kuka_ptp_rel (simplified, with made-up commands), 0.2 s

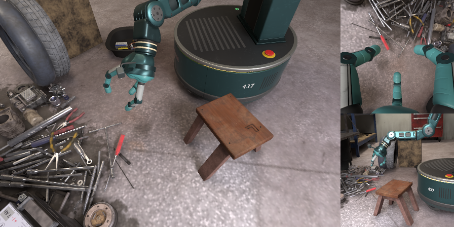R joints -44 16 75 25 -52 90, 469 359 275, 57 10 -81, 34 -93 12, 76, tips 0 -46 153, 40 23 153, -40 23 153. Torso joints 188. Camera 353 798 719, -4 -62 -79, -99 11 -4

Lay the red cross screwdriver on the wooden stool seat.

PTP_REL {A1 0.02, A2 0.13, A3 -1.23, A4 0.38, A5 0.99, A6 -0.62}
GRIP(75.8)
SET_torso({t1 -18.4})
